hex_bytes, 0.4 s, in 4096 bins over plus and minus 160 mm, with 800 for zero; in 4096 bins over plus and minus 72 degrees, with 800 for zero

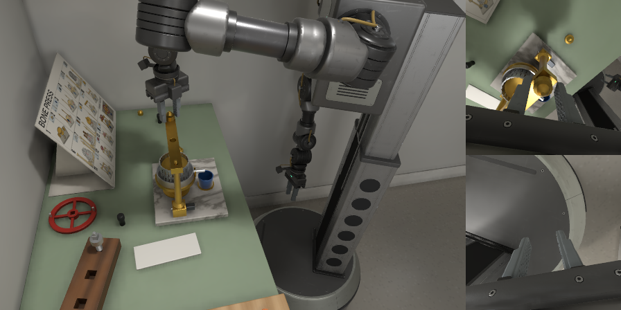R 337 1174 1065, -7 97 -23, -31 19 93, 40. L -150 583 822, 0 100 0, 74 0 67, 36. Base. Camera 1572, 4 66 75, 100 -6 0

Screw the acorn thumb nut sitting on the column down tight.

800800800800800800A38800800800800800800FFE800800800
